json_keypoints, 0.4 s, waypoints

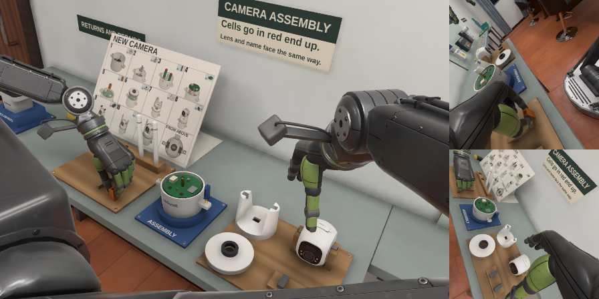R 438 -159 239, 0 -1 -100, 68 74 -1, 96, tips 15 -12 123, 21 106 124, 4 106 125, -13 107 122, -28 104 102. L 335 273 29, 0 0 -100, -18 98 0, 3, tips 15 -34 124, 16 -60 125, 7 -44 72, -10 -41 63, -21 -39 57. Base. Camera 26 -361 608, 61 56 -55, 71 -70 7
{"right": {"points": [438.6, -158.2, 359.1, 398.9, -201.8, 239.6, 477.5, -116.5, 238.6], "thumb": [14.9, -12.0, 123.1], "index": [21.1, 105.6, 124.2], "middle": [4.0, 106.3, 125.3], "ring": [-12.5, 106.7, 121.6], "little": [-28.1, 104.4, 102.2]}, "left": {"points": [334.6, 273.1, 148.8, 332.7, 284.4, 28.8, 336.9, 262.0, 28.8], "thumb": [15.3, -34.1, 124.0], "index": [15.9, -60.1, 124.9], "middle": [6.6, -43.7, 71.9], "ring": [-9.6, -40.7, 63.2], "little": [-20.8, -39.4, 57.4]}, "base": [0.0, 0.0, 0.000]}

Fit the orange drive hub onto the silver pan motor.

{"right": {"points": [438.4, -158.3, 359.2, 398.8, -201.8, 239.6, 477.4, -116.5, 238.8]}, "left": {"points": [340.0, 272.5, 186.5, 338.4, 282.5, 66.5, 342.0, 262.8, 66.5], "thumb": [16.3, -46.6, 120.6], "index": [17.5, -49.5, 121.0], "middle": [6.4, -43.8, 67.2], "ring": [-9.5, -40.6, 58.7], "little": [-20.8, -39.4, 54.6]}, "base": [0.1, 0.1, 0.000]}
